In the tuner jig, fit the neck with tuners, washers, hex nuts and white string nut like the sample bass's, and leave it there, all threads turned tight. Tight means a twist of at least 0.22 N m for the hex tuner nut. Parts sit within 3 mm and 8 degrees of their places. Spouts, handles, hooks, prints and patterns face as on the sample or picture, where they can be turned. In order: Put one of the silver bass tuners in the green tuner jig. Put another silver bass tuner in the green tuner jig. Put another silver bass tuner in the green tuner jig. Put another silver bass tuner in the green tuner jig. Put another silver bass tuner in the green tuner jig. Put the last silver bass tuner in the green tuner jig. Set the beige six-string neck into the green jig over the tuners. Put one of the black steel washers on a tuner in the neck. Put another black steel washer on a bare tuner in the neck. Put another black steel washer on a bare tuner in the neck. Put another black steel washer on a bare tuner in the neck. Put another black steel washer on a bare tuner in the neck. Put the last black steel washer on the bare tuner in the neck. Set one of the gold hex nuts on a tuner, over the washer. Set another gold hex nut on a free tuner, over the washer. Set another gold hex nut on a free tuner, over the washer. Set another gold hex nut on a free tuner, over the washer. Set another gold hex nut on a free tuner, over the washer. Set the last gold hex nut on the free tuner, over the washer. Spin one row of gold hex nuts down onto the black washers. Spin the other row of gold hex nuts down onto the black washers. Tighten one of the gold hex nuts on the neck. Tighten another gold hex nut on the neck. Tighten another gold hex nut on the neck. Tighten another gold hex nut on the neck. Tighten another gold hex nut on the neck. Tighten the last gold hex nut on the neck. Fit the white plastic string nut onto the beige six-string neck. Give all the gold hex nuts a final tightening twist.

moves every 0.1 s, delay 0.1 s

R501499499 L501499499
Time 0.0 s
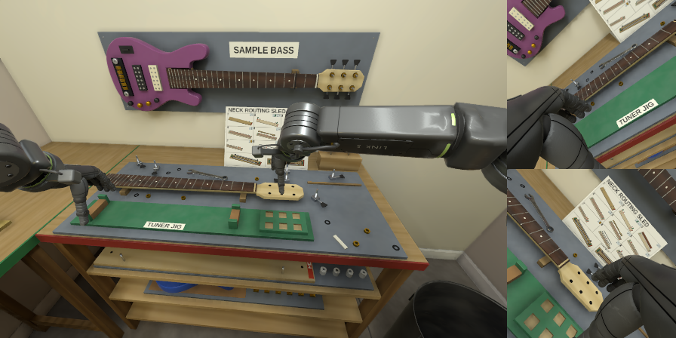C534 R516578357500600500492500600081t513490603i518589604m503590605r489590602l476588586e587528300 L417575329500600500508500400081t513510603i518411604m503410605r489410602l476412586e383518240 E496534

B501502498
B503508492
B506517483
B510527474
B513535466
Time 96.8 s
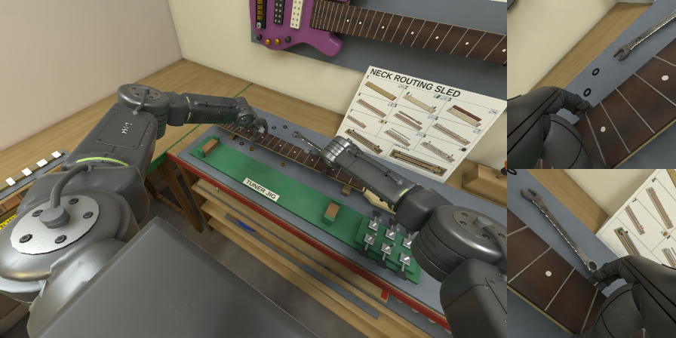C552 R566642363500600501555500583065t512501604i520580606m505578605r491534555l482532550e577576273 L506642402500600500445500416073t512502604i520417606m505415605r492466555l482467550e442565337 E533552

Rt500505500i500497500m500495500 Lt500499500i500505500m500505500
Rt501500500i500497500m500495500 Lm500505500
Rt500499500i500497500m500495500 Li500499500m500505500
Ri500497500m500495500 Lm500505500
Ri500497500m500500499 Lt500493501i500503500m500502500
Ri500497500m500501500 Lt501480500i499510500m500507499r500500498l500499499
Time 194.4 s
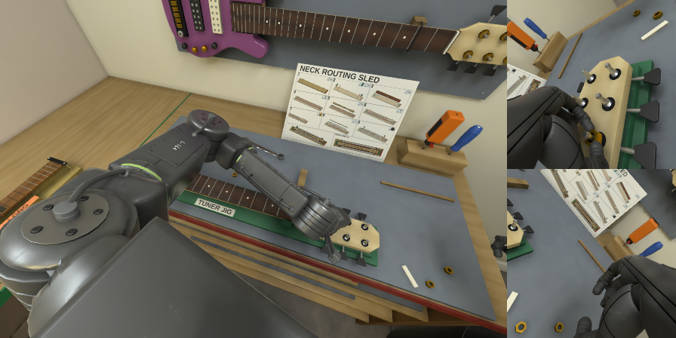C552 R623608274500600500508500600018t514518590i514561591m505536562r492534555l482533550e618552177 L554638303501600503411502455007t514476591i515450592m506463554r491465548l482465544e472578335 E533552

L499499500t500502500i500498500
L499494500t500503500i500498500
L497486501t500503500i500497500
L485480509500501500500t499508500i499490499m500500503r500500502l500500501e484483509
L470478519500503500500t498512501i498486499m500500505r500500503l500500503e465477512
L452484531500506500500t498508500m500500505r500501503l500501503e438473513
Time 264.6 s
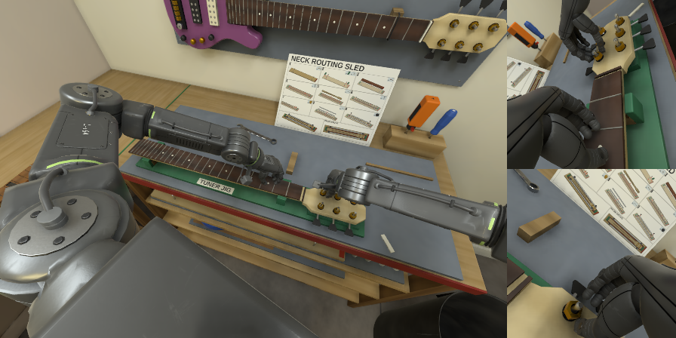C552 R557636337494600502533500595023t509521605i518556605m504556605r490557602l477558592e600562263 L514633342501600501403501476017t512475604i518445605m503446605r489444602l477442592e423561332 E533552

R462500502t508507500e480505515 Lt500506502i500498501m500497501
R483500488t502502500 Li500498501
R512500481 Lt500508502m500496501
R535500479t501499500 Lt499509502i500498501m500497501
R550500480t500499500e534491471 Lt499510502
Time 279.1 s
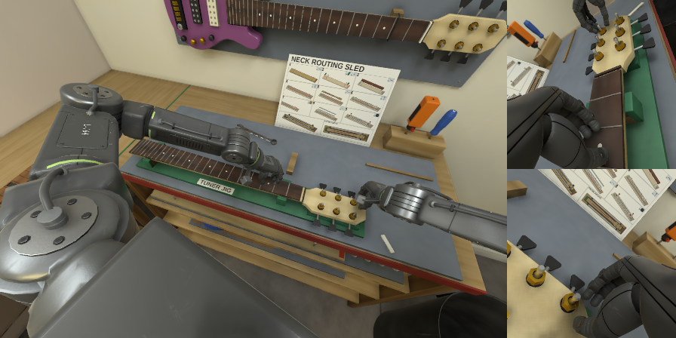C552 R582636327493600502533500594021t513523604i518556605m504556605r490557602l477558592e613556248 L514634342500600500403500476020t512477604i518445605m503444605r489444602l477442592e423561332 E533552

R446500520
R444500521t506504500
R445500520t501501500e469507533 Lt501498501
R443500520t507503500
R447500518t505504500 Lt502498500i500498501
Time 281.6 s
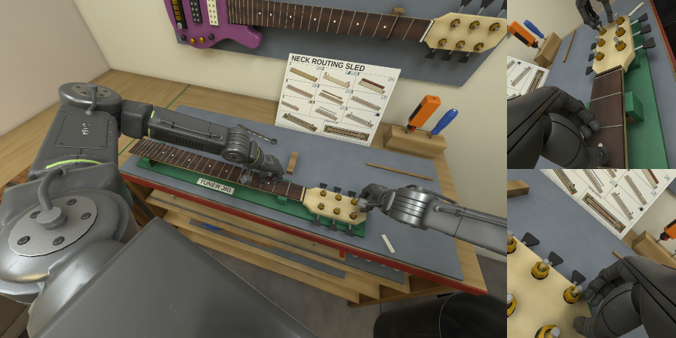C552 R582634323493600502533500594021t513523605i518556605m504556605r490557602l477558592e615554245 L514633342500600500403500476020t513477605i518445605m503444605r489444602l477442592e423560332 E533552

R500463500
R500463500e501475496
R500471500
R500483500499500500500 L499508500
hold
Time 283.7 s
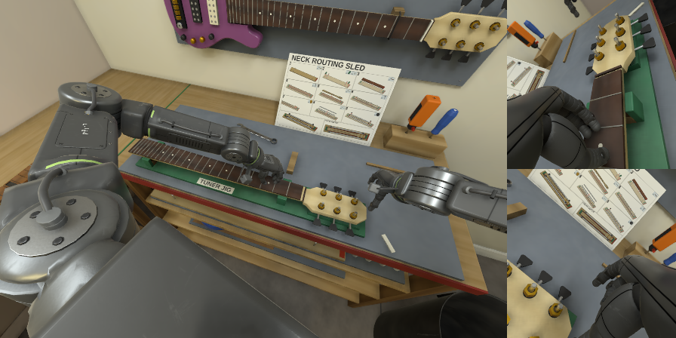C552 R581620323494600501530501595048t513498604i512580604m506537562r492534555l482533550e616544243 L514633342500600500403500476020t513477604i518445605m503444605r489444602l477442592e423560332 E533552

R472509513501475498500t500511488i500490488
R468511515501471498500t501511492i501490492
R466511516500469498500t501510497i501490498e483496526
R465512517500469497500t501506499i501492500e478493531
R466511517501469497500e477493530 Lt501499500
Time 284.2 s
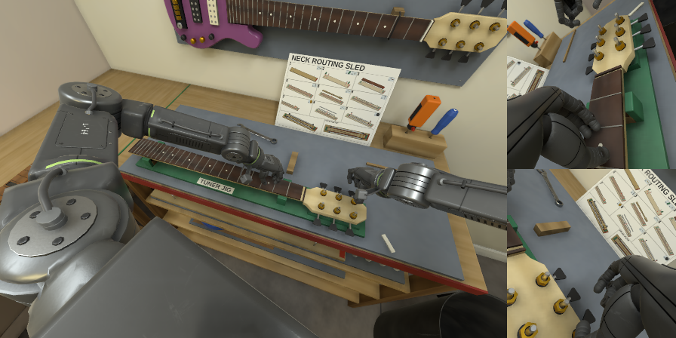C552 R569624329496600500494500600021t514516591i514562592m506537562r492534556l482533550e612545250 L514633342500600500403500476020t513477605i518444605m503444605r489444602l477442592e423560332 E533552

R467511516501470497500t500501500i501496500e480502525 Lt501499500
R471509514501474498500e484507519
R478507511501480499500t500502500i500498500e488512515
R486504507501487500500t500503500 L499508500i499498500
R493503503t500502499i500497499m500500499r500500499
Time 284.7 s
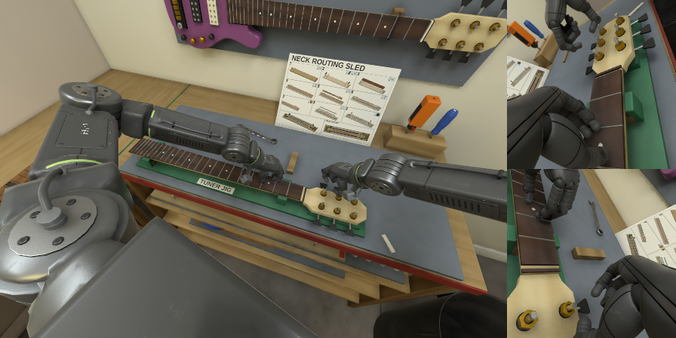C552 R558628334500600500458500591016t514519591i514557592m506537562r492534556l482533550e604545260 L514633342500600500403500476020t513477605i518444605m503444605r489444602l477442592e423560332 E533552

Rt500501500i500501500m499500500r500501500 Lt500500499
Rt500502500i500501500r500500501
Rm500500501r500500501 Li500499501
Rt500501500
Li501499501
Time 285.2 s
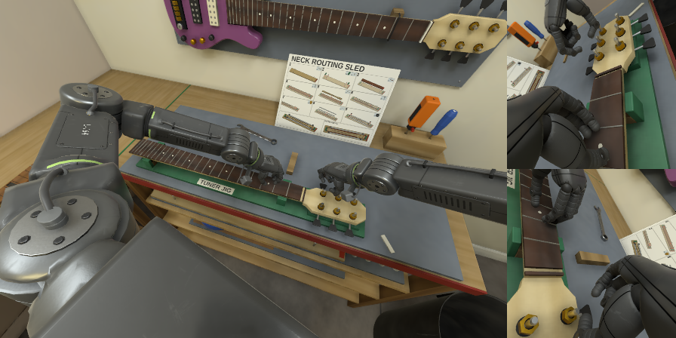C552 R556629335500600500455499589013t514522591i514557591m505537563r492534556l482533550e603547261 L514634342501600500403501476021t513478604i517444605m503444605r489444602l477442592e423561332 E533552

Lt500498501
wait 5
R501500499
Lt499499500
hold
R500500499
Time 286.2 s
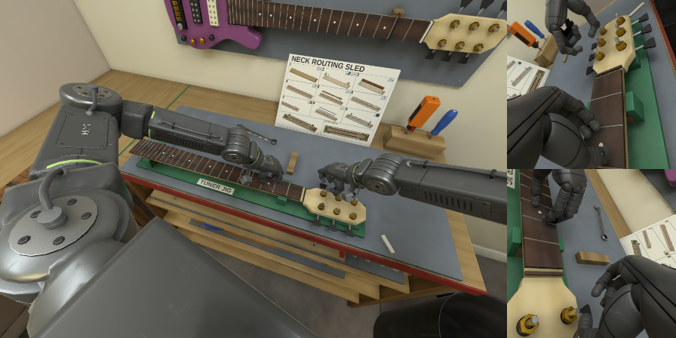C552 R556629335500600500455499589013t514522591i514557592m505537563r492534556l482533550e603547261 L514634342500600500403500476020t513477605i518444606m503444605r489444602l477442592e423560332 E533552

hold
Li501500500
R500501500 Li501500500
R500508500 Li500501500
R500516500
R500521499 Lt498499499
R501522499
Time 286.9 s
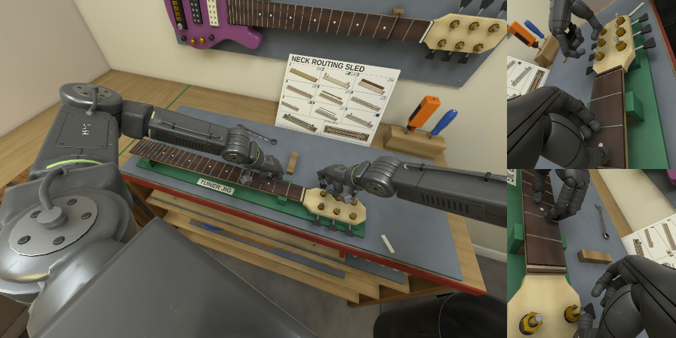C552 R556632335500600500455499589013t514522591i514557592m505537563r492534556l482533550e603548261 L514634342500600500403500476020t513477605i518444605m503444605r489444602l477442592e423561332 E533552

R501519499
R500515500
R500510500
hold
Lt498497500
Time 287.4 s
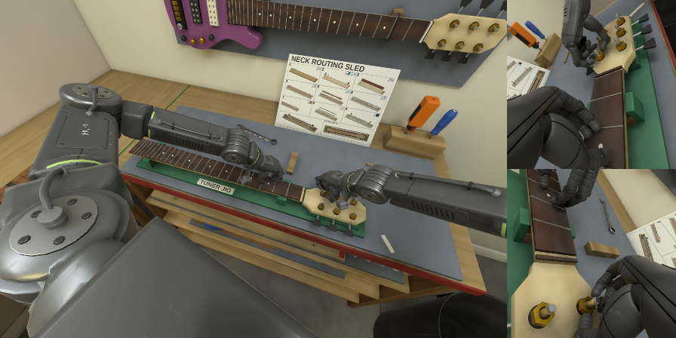C552 R556639335500600500455499589013t514522591i514557592m505537563r492534556l482533550e602554262 L514634342501600500403501476021t513478604i518445605m503444605r489444602l477442592e422561332 E533552

Li500499500
L498508499
hold
Rt500505500i500495500
R499501500
Ri501495500 Li500501501
Rt501499500i501495500 Lt499498501
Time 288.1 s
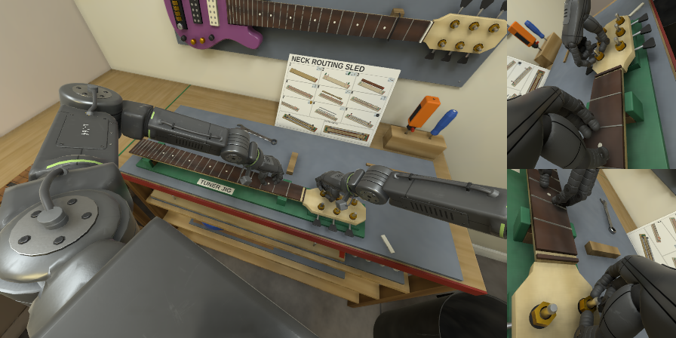C552 R556639335500600500455499589008t514525591i515553592m505537563r492534556l482533550e602554262 L514634342500600500403500476020t512477604i517444605m503444605r489444602l477442592e423561332 E533552

R499500501t501497500i501495500
Rt501503498i501496498m500500499r500500499 L499509500
R499500500500503499500t501514493i502487491m500500497r500500498l500500498 L499509500
R500501499500508500500t503523487i504481485r500500497l501500498 Li501501500
R500500499500514500500t504524485i503479483m500500497l501500498 L499508500
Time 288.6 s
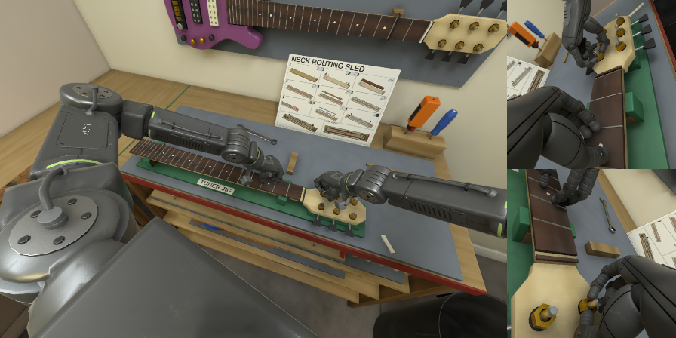C552 R556639335500600500456500590005t514525590i519549591m505537561r492534555l482533549e602555262 L514634342500600500403500476020t512477605i517445606m503444605r489444602l477442592e423561332 E533552

R500500499500519500500t504526484i501477482m500500497r500500498l501500498 Lt499498499
R501500500500523500500i504477482r500500498e502517496 Li500500499
R501500500500525500500t505525483i505476481m500500497r500500498l500500498
R501501500500526500500r500500498l500500498
R501501500500526500500
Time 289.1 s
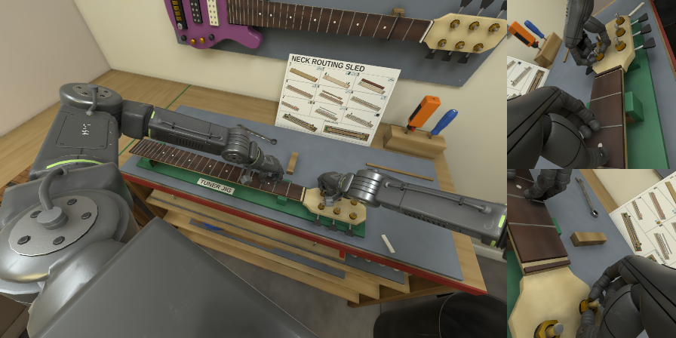C552 R556639335500600500483500599005t513526591i516550592m505537556r492534551l482533546e603560260 L514633342500600500403500476020t512477604i518444605m503444605r489444602l477442592e423560332 E533552

R501501500500526500500m500500498r500500498l500501498
R501501500500526500500
R501501500500526500500
R501501500500526500500m500501498r500501498l500501499e490508508 L499508500
R501501499500525499500
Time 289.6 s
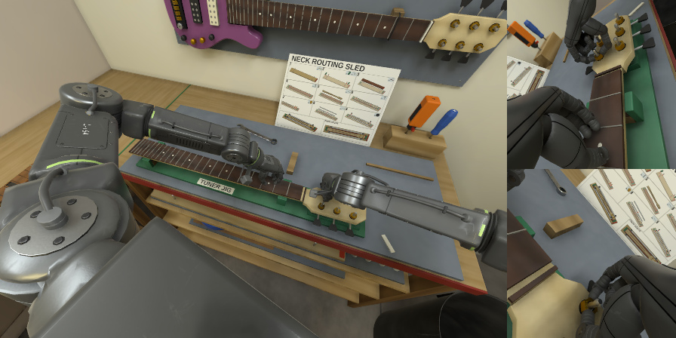C552 R556639335499600500519500598005t514526591i515550592m505537554r492534549l482534544e602566260 L514633342500600500403500476020t512477604i518444605m503444605r489444602l477442592e423560332 E533552

R501501499500523499500
R500501499500521499500 Li500502500
R501501499500520500500r499501499
R501501499500519500500 Li500502501
R501501499500519500500e489503508 Lt500499501
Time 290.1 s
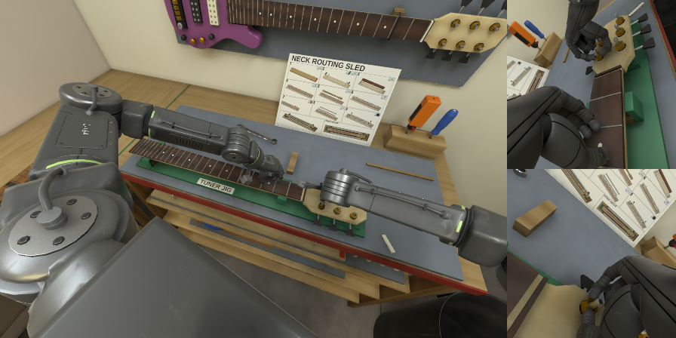C552 R556638334500600500549500587005t513526591i516551592m505538553r492535547l482535543e597569264 L514633342500600500403500476020t512477604i518444605m503444605r489444602l477442592e423560332 E533552

R500501499500519500500e487496512
R501501499500520500500e486490514 Li500501500
R501501499500520500500e485488515
R501500499500520500500e485488514
R500501499499519500500e484487514
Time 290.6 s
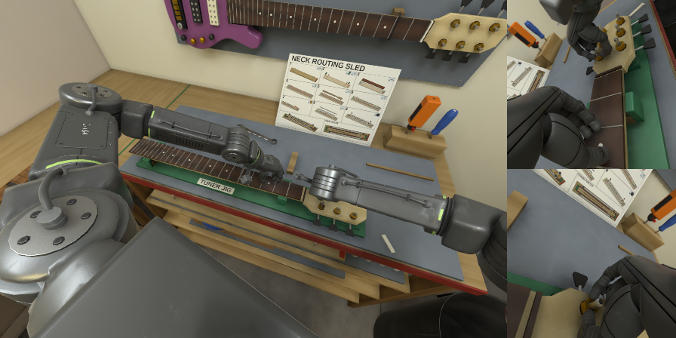C552 R557638334500600501571499571005t512526591i516551592m505538553r491535547l482535543e592568268 L514633342500600500403500476020t513476605i518444606m503444605r489444602l477442592e423560332 E533552

R500501499499519500500e482483515
R500501498499519500500e481481515 L499508499i500501499
R501500498500520500500e478481516 Lt499500499
R501500498500518500500e482484512
R501500498500514500500e484488510 Li500499500
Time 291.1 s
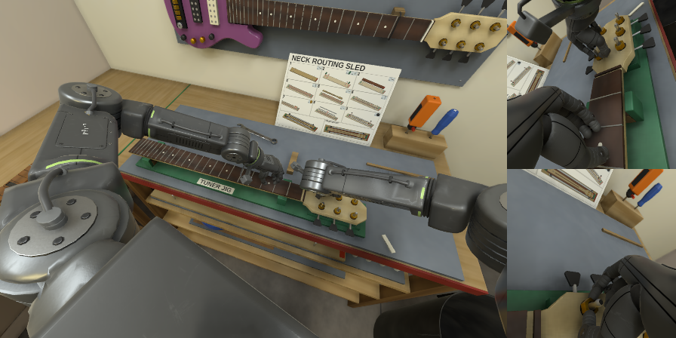C552 R556638334500600500587500550005t511526591i516551592m505538553r491535547l482535543e585561274 L514633342500600500403500476019t513476604i518446605m503444605r489444602l477442592e423560331 E533552

R501500498500510500500t508525482r500501500
R501500498500508500500e491495505 Lm501500501
R501500498500507501500e490495506 Lt499500501
R501500498500507501500 Li499498501
R501500498500507501500e491495505
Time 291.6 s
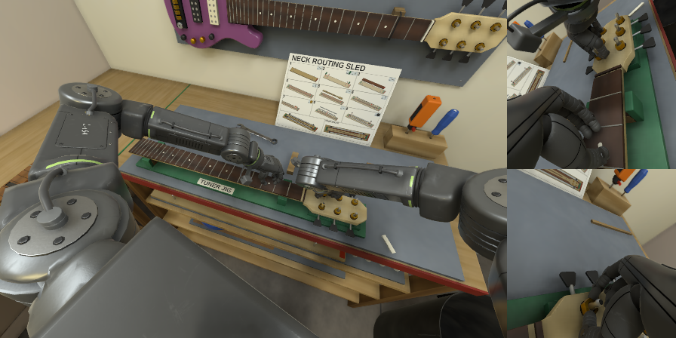C552 R557638334500600501593499538005t511526591i516551592m505538553r491536547l482535543e580557277 L514633342500600500403500476019t513476604i518445605m504445605r489444602l477442592e423560331 E533552

R500501498500507500500 L499508499
R500501498500507500500 Lt499501501i500498501
R500501498499507500500e491499504
R501501498499507500500t510525481
R501501498500507501500e492497504 Li500497501
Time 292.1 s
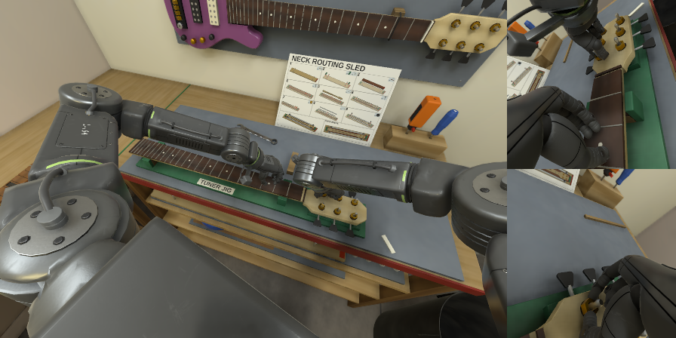C552 R556638334501600501596499529005t510527591i516551592m505538553r491536547l482535543e577556278 L514633342500600500403500476018t513476604i517445605m504445605r489444602l477442592e423560331 E533552

R501501498500506501500 Lm499499500
hold
R500501499 L500508500t499502500i501497500
hold
R500501499500501500500
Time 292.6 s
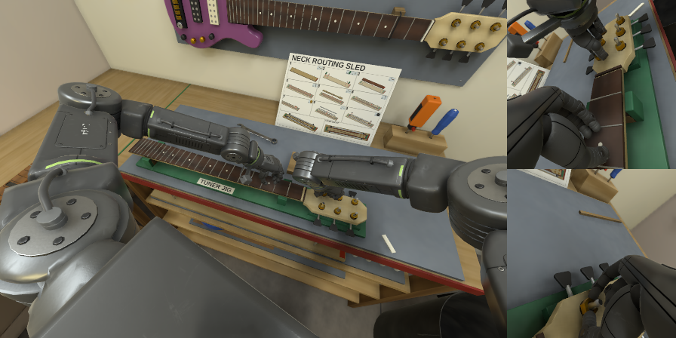C552 R557638334500600501597500524006t511526591i516551592m505538553r491536547l482535543e576554279 L514633342500600500403500476019t513476604i517445605m503444605r489444602l477442592e423560331 E533552

Lt499502501
Li500497501
Rt509521487i503480487 Lm501500500
R500500499t504508496i501492496 Li500497501
Rt500499500i500501500
R500500499t500498500
R500499499t500498500i500502500 Lm499500500
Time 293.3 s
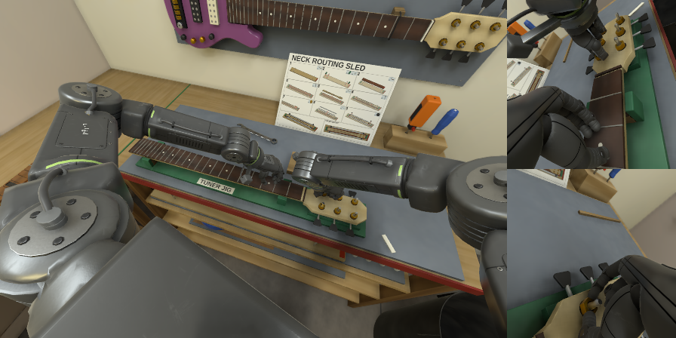C552 R556638334500600501597499523007t511526591i516551593m505538553r491536547l482535543e575554279 L514633342500600500403500476019t513476604i518445605m504444605r489444602l477442592e423560332 E533552

R501492499t500497500i500503500e499491501
R501484500t500495500i499506500m500500501r500499501l500500501e500484501 Li500496501
R501477500t502497500i499505499m500499505r500499504l501498502e500478500 Lt499503500
R500476499499498500500i499503499m500498506r500499503l500498504e502479499
R500482498499488500500t503501499i499500499m500499506r500499505l500499503e511485495
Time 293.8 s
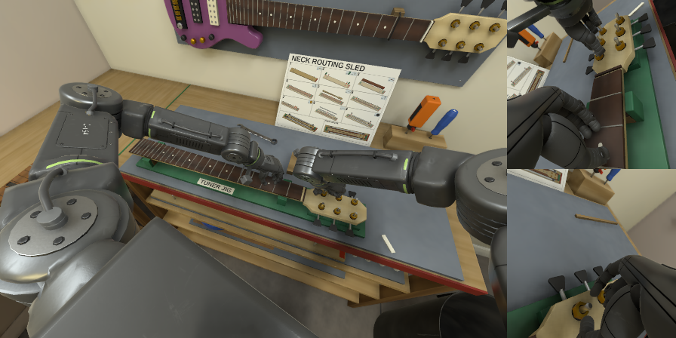C552 R556633334500600501597500523014t512521591i515558592m505537556r491535550l482533545e575550279 L514633342500600500403500476019t513477604i518445605m503444605r489444602l477442592e423560332 E533552

R499490496499476500500m500500505r500499504e523497490 Lt499502501
R498497494500467500500r500499504l501500501
R498500493500463500500r500500502l501500501 Li500495501
R498500493500462500500m500500501l500500501
R497501493500462501500r500500501l500500501e528494483
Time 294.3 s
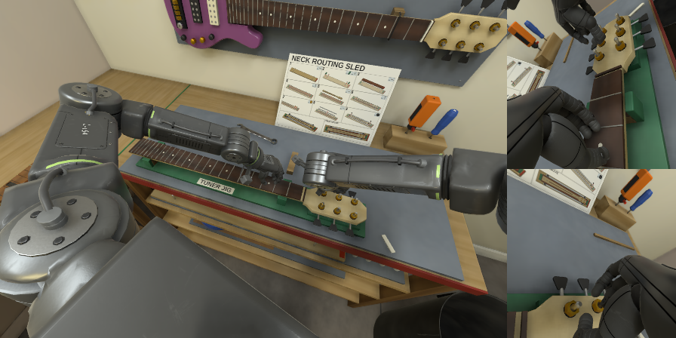C552 R556630332501600500583500556013t514522590i514557592m505536562r492534555l482533548e583547276 L514633342500600500403500476019t513477604i518445605m503444605r489444602l477442592e423560332 E533552

R497500493500462501500l500500501e533504479
R498501493500462501500l500500501e537517475
R499500493500462500500l500500502e537520473
R499500493501462500500e531512475
R499500493501462500500e522500480
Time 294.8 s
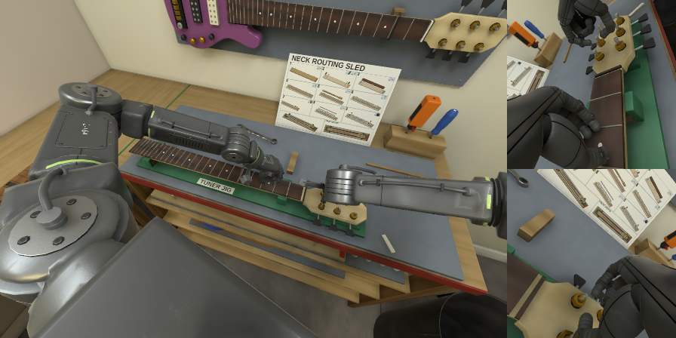C552 R555630329500600500542500591013t514522590i514557592m505536562r492534556l482533550e596549268 L514633342500600500403500476019t513476604i518445605m503444605r489444602l477442592e423560332 E533552

R498500493500462500500e518491483
R498500494500462500500e512487487
R498500494500462501500e509484490
R498501494500462501500
R498499494500462501500e494471502
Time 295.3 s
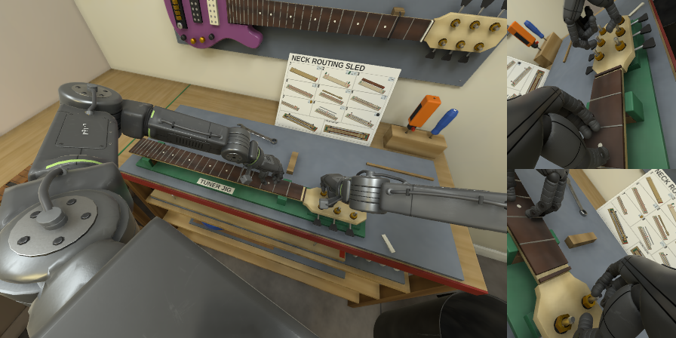C552 R553630327501600500488500599013t514522590i514557592m505536562r492534556l482533550e603546261 L514633342500600500403500476020t512477604i517444605m503444605r489444602l477442592e423560332 E533552

R498500493500462500500e482461510
R498500494500463500500e469456518 Lt500502501
R499499495500470500500
R499498497500477501500
R499499497500483501500e484488509 L499509500
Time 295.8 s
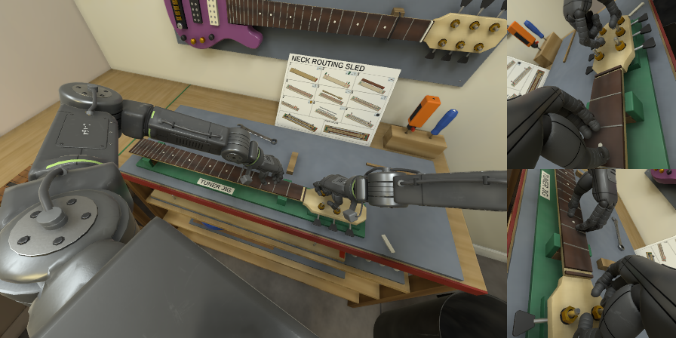C552 R553630324500600501442500581013t514522590i514557592m505536562r492534556l482533550e597533264 L514633342500600500403500476019t513476604i518444605m503444605r489444602l477442592e423560332 E533552

R500500498499486500500e492496505 Lt500503501i501495501
R500501496499487500500 L499508500
R501505497499489499500
R500513498500492500500
R500520499 L499508499i500496501
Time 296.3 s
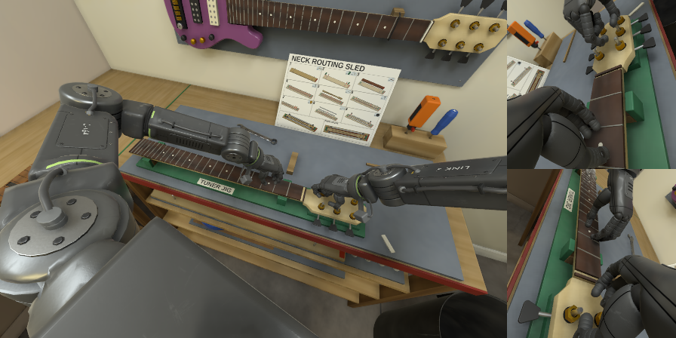C552 R552631323500600500427500569013t514522590i514557592m505536562r492534556l482533550e593530266 L514633342500600500403500476020t513476604i518444605m503444605r489444602l477442592e423560332 E533552

R500523500
R500520500 Lt499504501
R501513500
Lt500504501
R500502499
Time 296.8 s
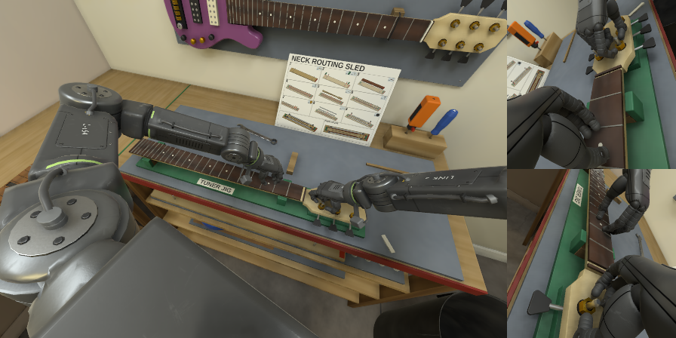C552 R552638323500600500426499567013t514522590i514557592m505536562r492534556l482533550e594538268 L514633342500600500403500476019t513476604i518444605m503444605r489444602l477442592e423560332 E533552

hold
hold
R500500500t500501500i500498500 Li500497501
R500500501t500504500i500495500
hold
Rt500504500i500495500 Lt500504501
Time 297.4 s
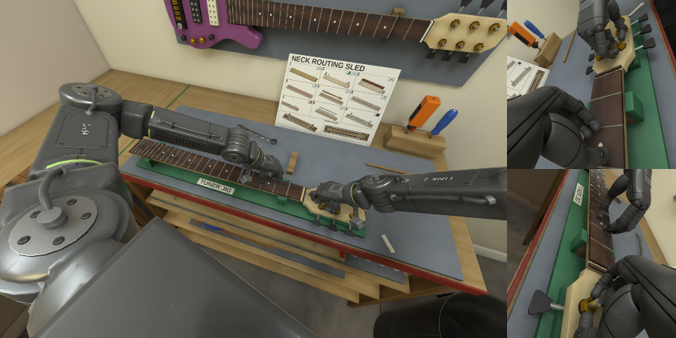C552 R552639323500600501426499567009t514524590i515554592m505536562r492534556l482533550e594538268 L514633342500600500403500476020t513477605i518444605m503444605r489444602l477442592e423560332 E533552

Rt500498500i501495500
R500500500500501500500i501495500
R500501500500505500500t501503499i501496498
R501501500500510500500t502515494i503487492m500500498r500500498l501500498
R501500499500517500500t503523488i505480485m500500497
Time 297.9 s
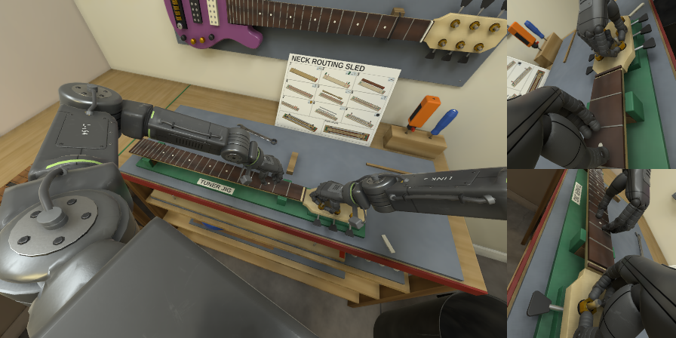C552 R552639323500600501427500569006t515524590i515550592m505536562r492534556l482533550e594538268 L514633342500600500403500476019t513477605i518444606m503444605r489444602l477442592e423560332 E533552

R501500499500521500500t503525485i505478482r500500497
R501500499500524500500t504526484i506476481m500500497l501500498 Lt500505500
R501500500500525500500t504526483i506476480r500500498
R501501500500526500500m500500497r500500498l500500498e507509496 Lt500505501
R501501500500526500500r500500498l500500498e511514493 Lt500504501
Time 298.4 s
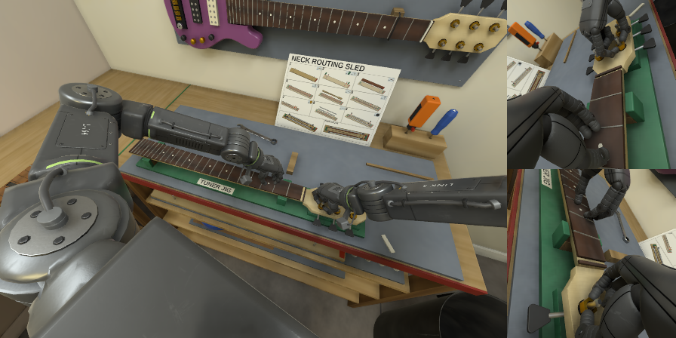C552 R552638323500600501451499587005t514526591i515550592m505536558r492533552l483533547e596538267 L514633342501600500403501476020t513478604i518445605m503444605r489444602l477442592e423560332 E533552

R501501500500526500500e514521491
R501501500499526500500m500500498r500500498l500500498e516528489 Lt500504501i500496501
R501501500499526500500e514531490
R501501499499525500500
R501501499500524500500m500501498r500501498l500501499 Lt500503501
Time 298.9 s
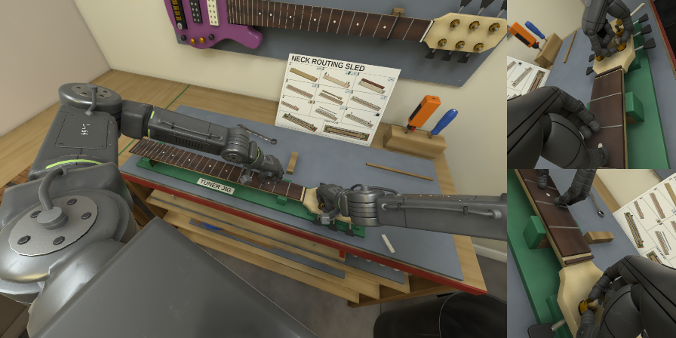C552 R552638323500600500486500599005t513526591i515550592m505536555r492533549l482533544e601546263 L514633342501600500403501476020t512477604i517445605m503444605r489444602l477442592e422561332 E533552

R501501499500522500500
R501501500500521500500 Li500496501
R501501500500520500500
R502501499500520500500t508525481r500501499l500501499e493509506
R502501499500519500500
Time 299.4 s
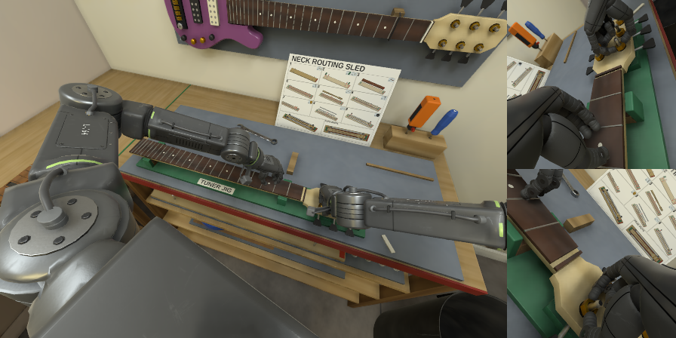C552 R552638323500600500516500599006t510526591i516551593m505537553r492534548l482534543e601553263 L514634342501600500403501476020t513476604i518444605m503444605r489444602l477442592e423561332 E533552

R502501499500516500500
R502501499500512500500 Lt500504501
R502501499500509500500t509526481r499501500
R502502499500508500500
R502502499500507500500
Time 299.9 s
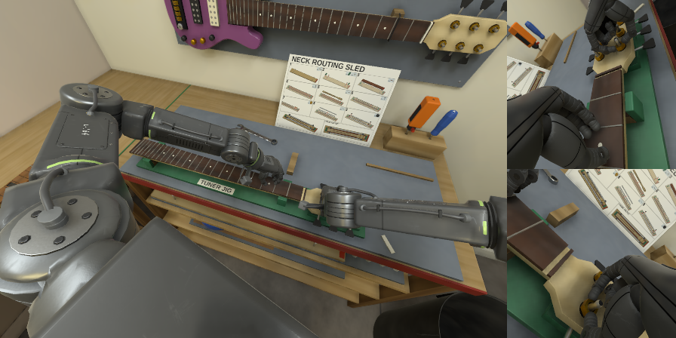C552 R552639323500600500534500594006t509526591i516551593m505537553r492535547l482535543e599556265 L514634342501600500403501476020t513476604i518444605m503444605r489444602l477442592e423561332 E533552

R502502499500507500500
R502502499500507500500
R502502499500507500500t511526480
R502502499500508500500e497501503
R502502499500508500500 Li501497500
